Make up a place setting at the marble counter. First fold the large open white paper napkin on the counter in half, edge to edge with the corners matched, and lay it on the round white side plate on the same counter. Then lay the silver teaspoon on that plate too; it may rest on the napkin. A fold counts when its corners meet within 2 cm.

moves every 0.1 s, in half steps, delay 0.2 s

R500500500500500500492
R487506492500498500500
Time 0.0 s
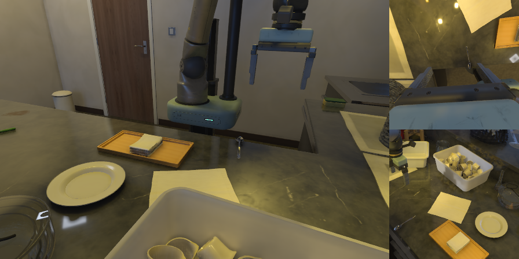C524 R551533388500600500406500533110e513451467

R465516481500494500488
R441526470500490500500
R428532462500488500487
R419536457500486500500
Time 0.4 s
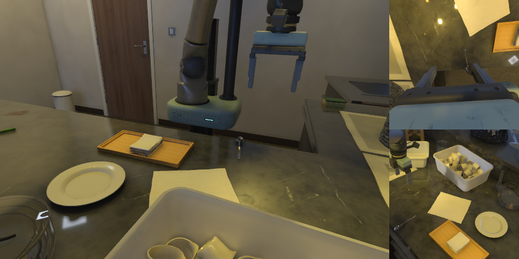C524 R543536384500600500404500529090e511451465

R415538456500484500486
R412538454500484500500
R412538452500486500487
R412540452498486500500
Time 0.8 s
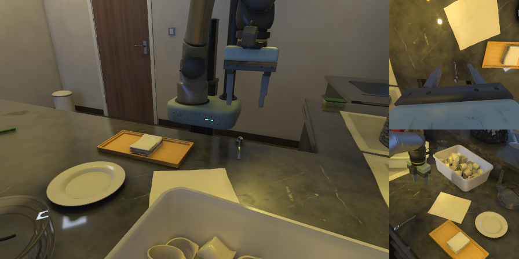C524 R525545375500600501402500518063e507454457

R412540454498484500487
R412538454500484500500
R412538452500486500485
R412540452500486502500
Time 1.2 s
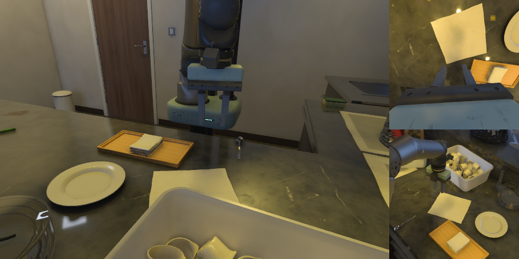C524 R505553364500600500400500506037e500460447

R412544454498484502500
R426550460498484500500
R439556470500486500500
R458554478500488500500
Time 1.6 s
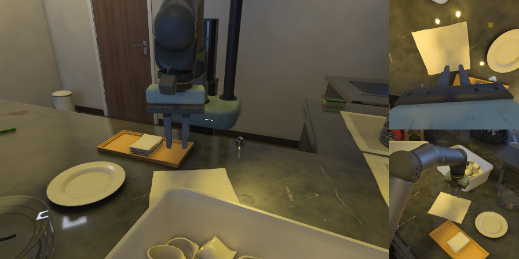C524 R487563354500600500400500494022e492469437

R471546484498492500500
R485530492498496500500
R493514497500498500500
R500502498
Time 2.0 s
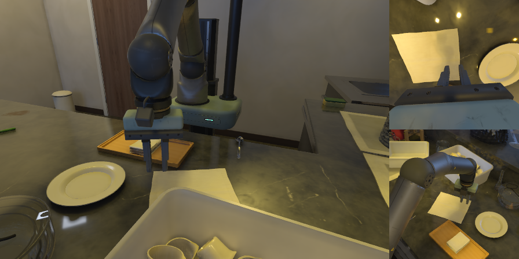C524 R479574350500600500401500487022e488475431

hold
hold
R500512500
R500530500
R500544500
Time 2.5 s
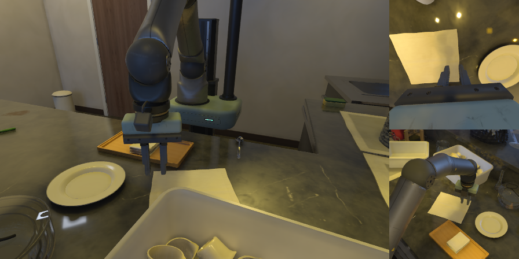C524 R479574350500600500401500487022e488476431

R498550500
R498546500
R500538500
R500522500
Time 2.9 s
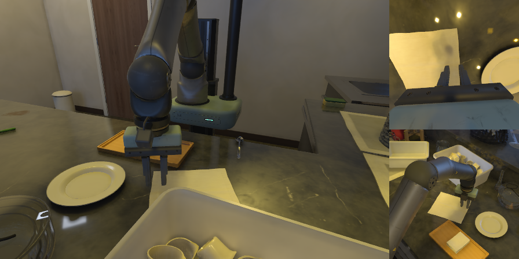C524 R479584350500600500401500487022e487480427

R500510500
hold
hold
hold
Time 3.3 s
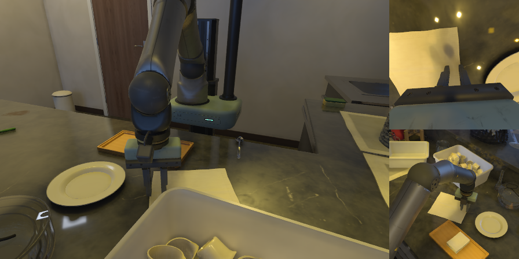C524 R479588350500600500401500487022e487481426

R500500500
R498504500
R498506500
hold
R500502500500500500497
hold
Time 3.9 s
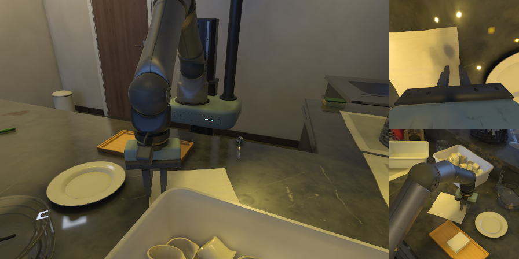C524 R479589350500600500401500487022e487482426

R500502500
hold
hold
hold
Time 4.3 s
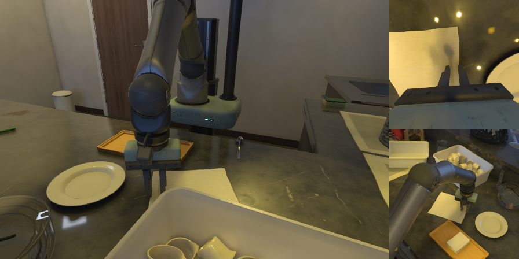C524 R479589350500600500401500487019e487482426

hold
hold
R500504500
hold
hold
R500506500
hold
hold
R500506500500500500495
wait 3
R500506502500500500495
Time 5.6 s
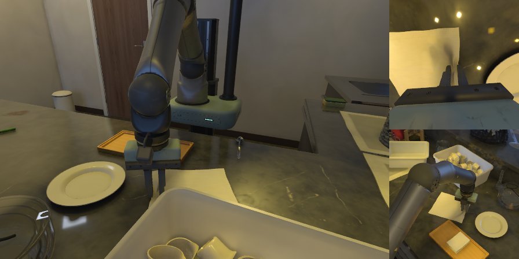C524 R479589350500600500401500487015e487482426

hold
R500506500
R500506500500500500497
hold
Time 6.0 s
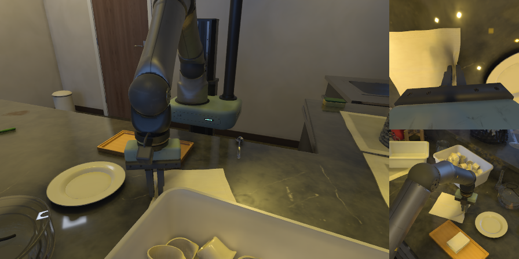C524 R479589350500600500401500487009e487481426

R500506500500500500495
hold
hold
hold
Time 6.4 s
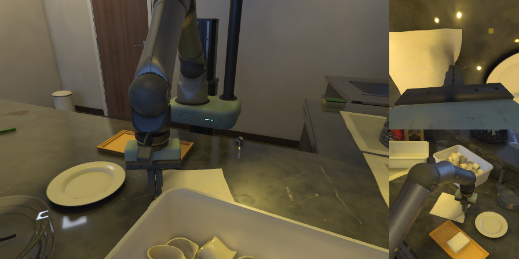C524 R479589350500600500401500487002e487481426

R500486500501500504500
R502464500499500510500
R512446502498500516500
R521442503497500521500
R535444503496500527500
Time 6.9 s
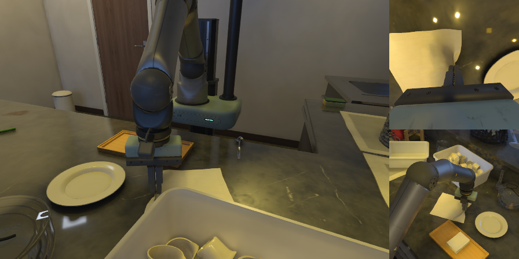C524 R479584350495600499401495487002e491478429

R545448506497500533500
R558460508497500537500
R566474509495500537500
R570488508495500537500
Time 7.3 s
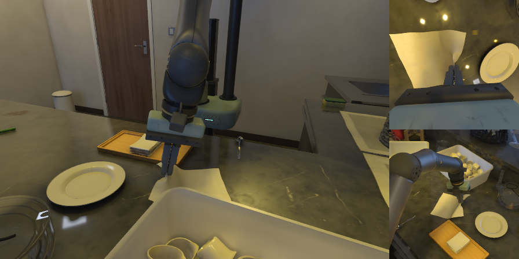C524 R488572351474596496404474488002e507472434

R570502508495502537500
R566518507495502537500
R560528507497500537500
R550538507497498537500
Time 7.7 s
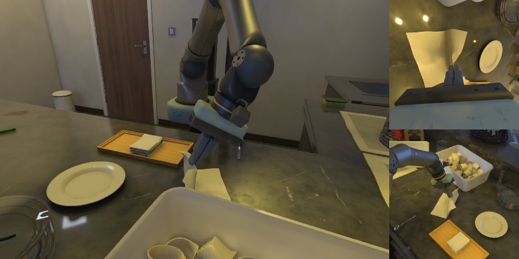C524 R503570353448585493415448490002e527477435

R541546506495500535500
R531550504495500533500
R520546501496500531500
R510530501499500518500
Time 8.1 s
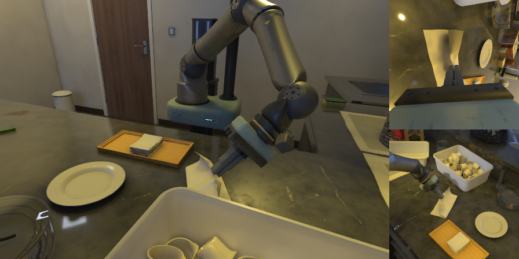C524 R514579355427568491433426492002e544491434

R504510501
hold
hold
hold
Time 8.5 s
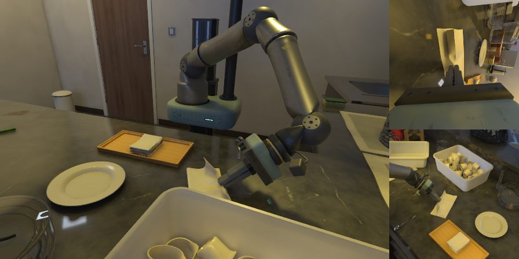C524 R516584355420559490442419493002e548497433

hold
hold
hold
hold
hold
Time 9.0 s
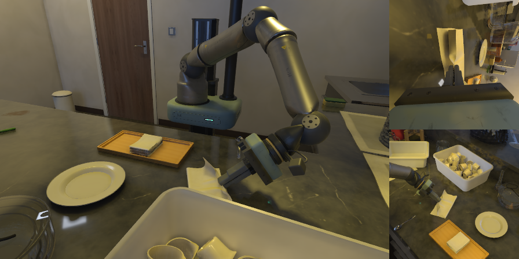C524 R516584355420559490441419493002e548497433

R500500500500500500516
hold
hold
hold
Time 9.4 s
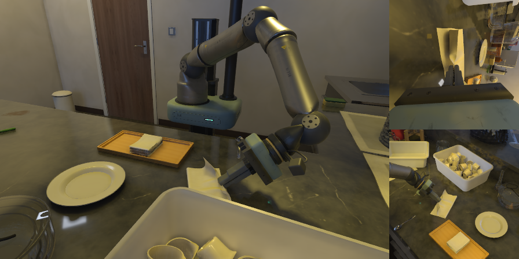C524 R516584355420559490441419492002e548497433

hold
hold
hold
R508494501501500492500
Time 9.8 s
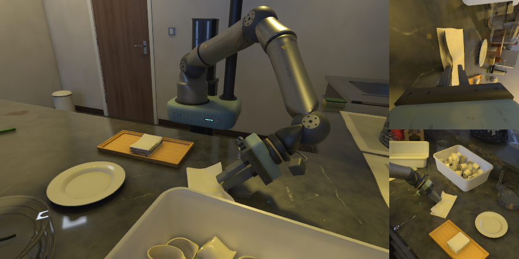C524 R516584355420559490441419492018e548497433

R521484503503500479500
R523476503504500469500
R514474502503500465500
R500476500505500463500
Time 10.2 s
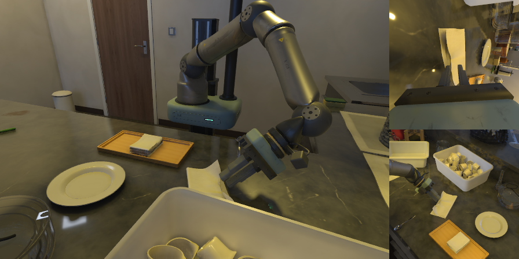C524 R519581355429570491431428491018e543490434

R488478498505500463500
R475482496505500463500
R467488497505500463500
R463494495505500463500
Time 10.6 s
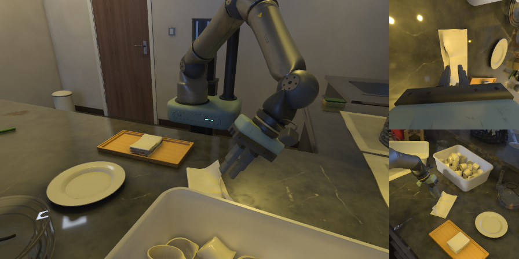C524 R517576355451587494414451489018e529479435

R461500496505500463500
R459504494505500463500
R457506494505500465500
R457508494503500467500
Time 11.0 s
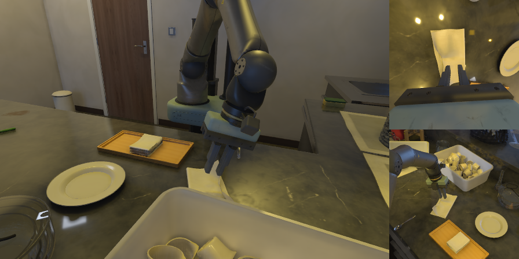C524 R508576354477597497403477488018e512474433

R461506496504500469500
R471504498503500477500
hold
hold
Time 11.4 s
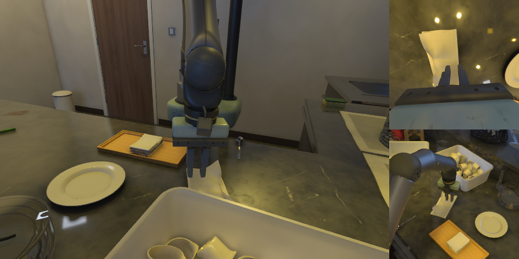C524 R500577353499600500401499487018e498474432

R502500500
hold
R506502515
R516504538
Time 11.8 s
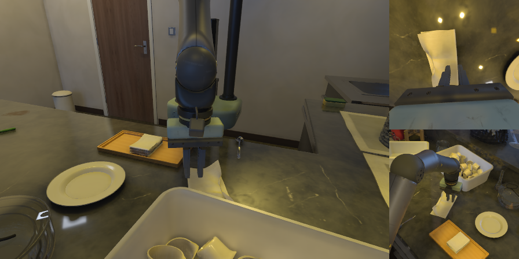C524 R500577353500600500401500487018e497474432

R525504559
R528506571
R532512564
R535522545
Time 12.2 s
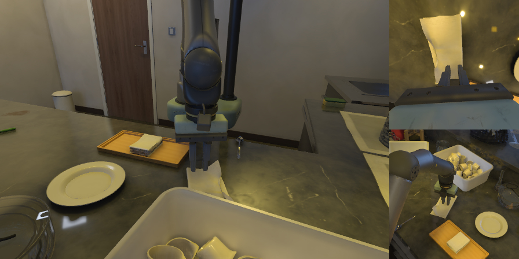C524 R505578365500600500401500487018e499467438

R532532526
R528536512
R523534505
R516528502
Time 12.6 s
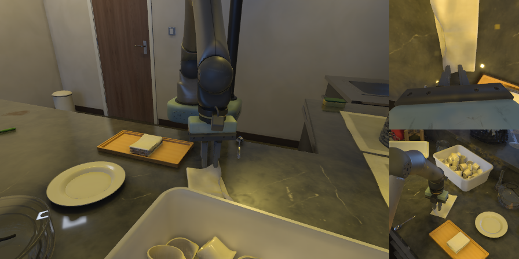C524 R512585371500600500401500487018e503466439

R508518501
hold
R500486500
R499462496
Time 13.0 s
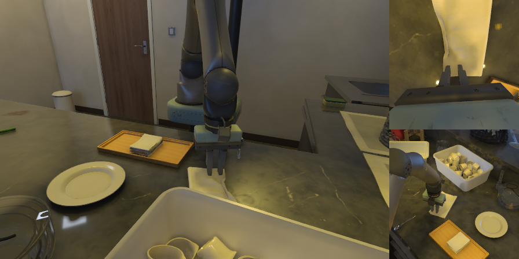C524 R514589372500600500401500487018e504468437

R498456474498500498500
R496470442494500499500
R494484416492500499500
R494490406490500499500
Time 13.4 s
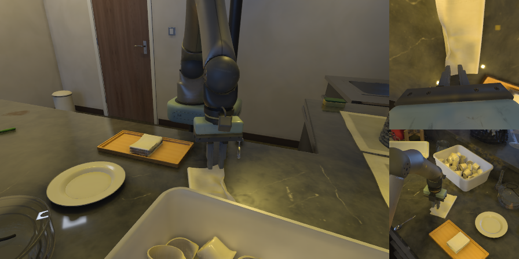C524 R513581365500600497401500487018e503468438

R494494406488500498500
R495494410488500498500
R501502427490500499500
R513516450
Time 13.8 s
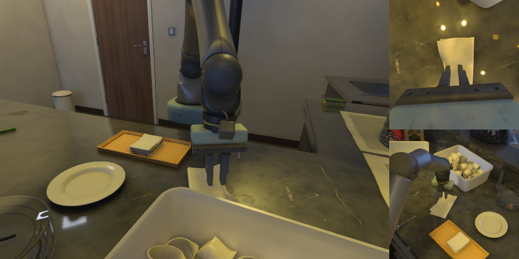C524 R512579345502599490401500487018e502477429

R520528473496500499500
R521534493
R520532501498500500500
R516528502
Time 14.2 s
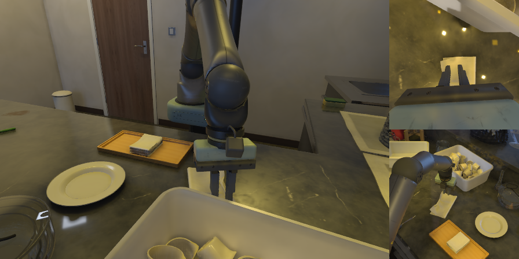C524 R516584338502599487401500487018e504483425

R510516501
R502506502
R496488501
R490468499
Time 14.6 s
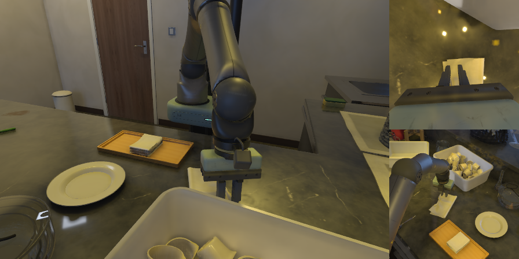C524 R518588338502599486401500487018e506485424

R477458511504500499500
R460464528508500501500
R449474542512500502500
R444482549514500502500
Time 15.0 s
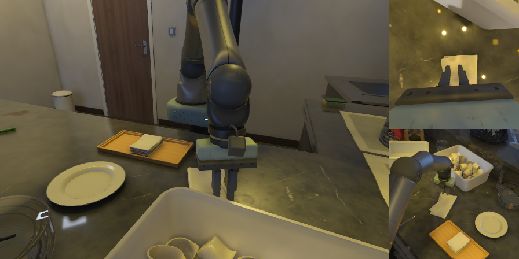C524 R513581341501599489401500487018e503480427

R448486548512500502500
R455488541510500501500
R472492526508500501500
R488498512
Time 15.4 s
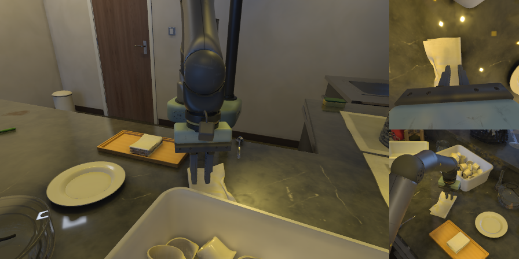C524 R502577351500600498401500487018e497475431

hold
hold
R500504500
R500524502
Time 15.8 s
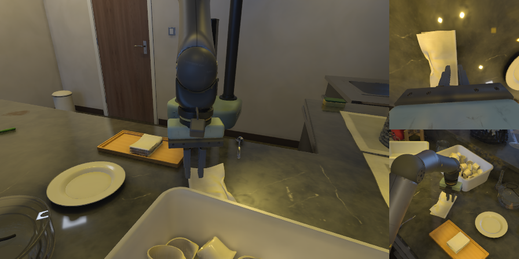C524 R500577353500600500401500487018e497474431

R499544506
R499548506
R501538506500502500500
R500522502
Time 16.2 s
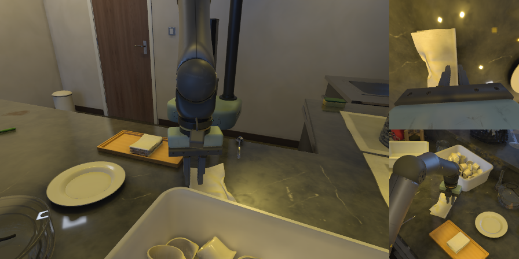C524 R500585354500600500401500488018e497477429

hold
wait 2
R502502502
R504506501
R506508501
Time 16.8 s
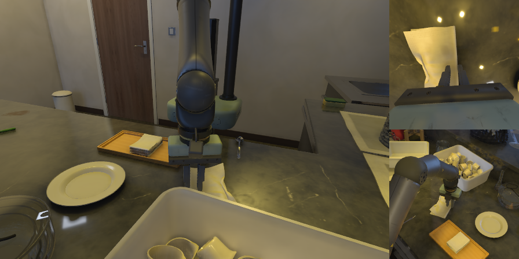C524 R500588354500600500401500488018e497478428

R504508499
hold
hold
R500504500
